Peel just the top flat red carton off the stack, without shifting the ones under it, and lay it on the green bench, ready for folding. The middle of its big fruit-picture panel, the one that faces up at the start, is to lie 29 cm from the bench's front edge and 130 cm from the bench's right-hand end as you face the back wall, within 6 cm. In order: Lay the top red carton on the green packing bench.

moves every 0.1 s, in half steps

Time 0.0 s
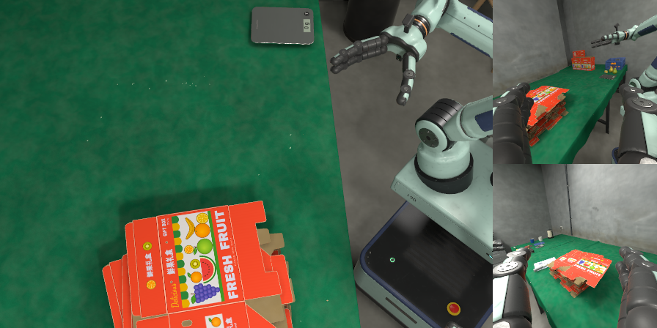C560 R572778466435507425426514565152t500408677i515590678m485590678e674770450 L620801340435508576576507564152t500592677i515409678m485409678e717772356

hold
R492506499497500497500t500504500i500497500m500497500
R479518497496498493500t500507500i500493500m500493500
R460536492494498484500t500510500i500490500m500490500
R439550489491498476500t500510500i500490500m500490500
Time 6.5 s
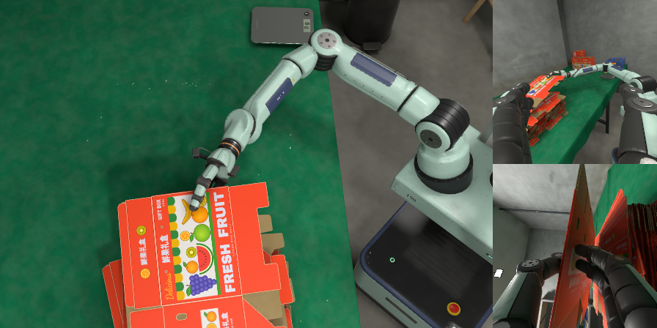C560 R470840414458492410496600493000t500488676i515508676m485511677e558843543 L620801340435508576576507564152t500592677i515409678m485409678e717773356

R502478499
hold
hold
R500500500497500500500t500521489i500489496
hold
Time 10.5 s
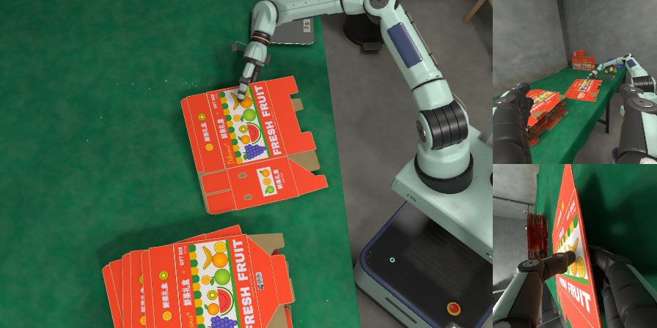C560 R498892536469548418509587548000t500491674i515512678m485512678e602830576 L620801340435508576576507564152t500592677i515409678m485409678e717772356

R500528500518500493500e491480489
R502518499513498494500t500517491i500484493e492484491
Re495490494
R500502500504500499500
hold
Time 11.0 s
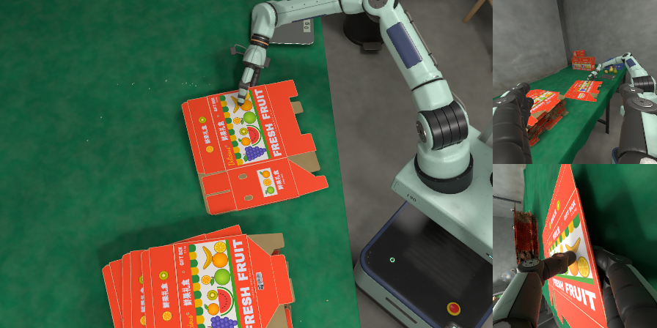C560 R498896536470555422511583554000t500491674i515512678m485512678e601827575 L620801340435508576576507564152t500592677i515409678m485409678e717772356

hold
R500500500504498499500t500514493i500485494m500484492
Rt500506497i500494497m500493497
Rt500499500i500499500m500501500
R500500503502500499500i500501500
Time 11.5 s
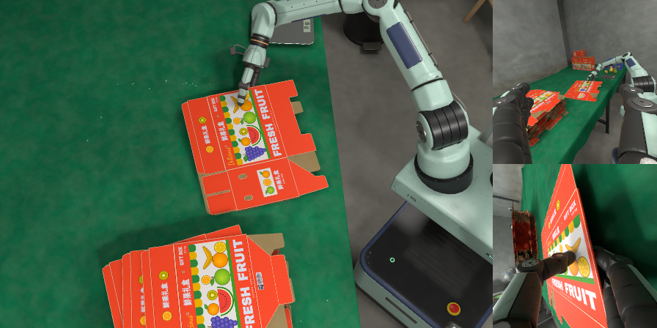C560 R498896536471556423511582556001t500490674i515514679m485514679e600827574 L620801340435508576576507564152t500592677i515409678m485409678e717772356

Rt500499500
R498498504503500500500m500500499
R497498513t500498500i500501499m500501499
R496498524t500496500i500503499m500504499
R492500538t500496500i500504499
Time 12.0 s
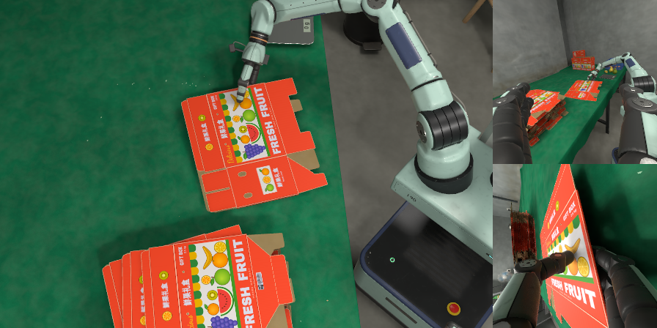C560 R497896540471557423512582557008t500487674i515517679m485517678e600827574 L620801340435508576576507564152t500592677i515409678m485409678e717772356

R489500549t500498500m500503500
R489500559m500501500
R489496561t500498500i500503499m500502500
R489480559t500492501i500506499m500505500
R489456549t500488502i500508500m500509500
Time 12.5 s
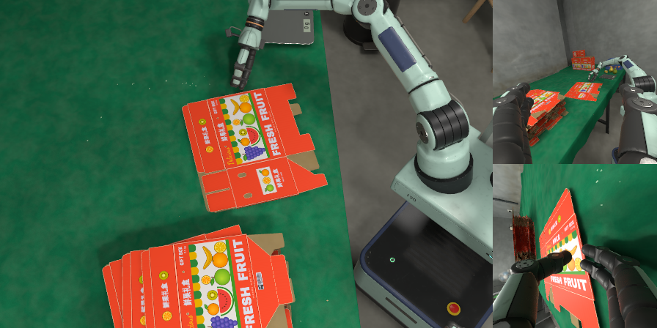C560 R494893555471557423512582556019t500481675i515523677m485522678e594833573 L620801340435508576576507564152t500592677i515409678m485409678e717772356

R493432535t500486502i500509501m500511500e483492489
R494420521t500486501i500510500m500511500e487480487
R497420513t500487501i500511500m500511500e487474487
R498428510t500488500i500511500m500510500e488478486
R499448508
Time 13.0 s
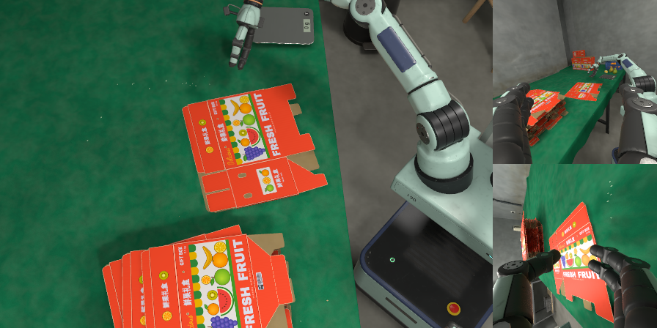C560 R493874560471558424512581557054t500461677i515537678m485538678e591828570 L620801340435508576576507564152t500592677i515409678m485409678e717772356

R500464506t500495500
R500482503m500502500
hold
hold
hold
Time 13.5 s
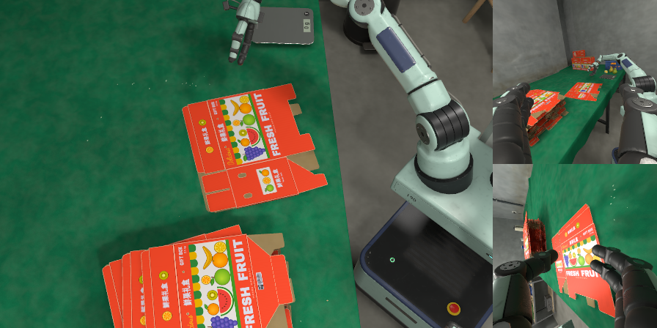C560 R493871560471557423512582557059t500458677i515540678m485540678e590827568 L620801340435508576576507564152t500592677i515409678m485409678e717772356

hold
hold
hold
hold
hold
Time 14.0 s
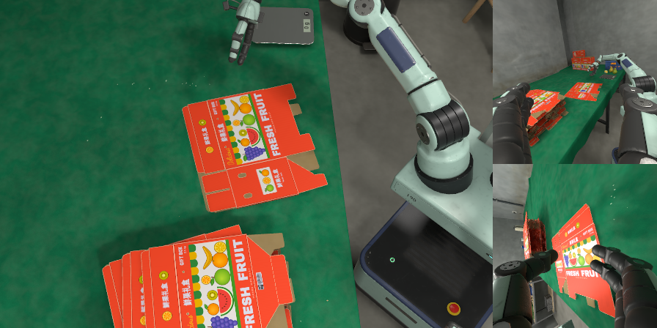C560 R493871560471557423511582557059t500458677i515540678m485540678e590827568 L620801340435508576576507564152t500592677i515409678m485409678e717772356

done
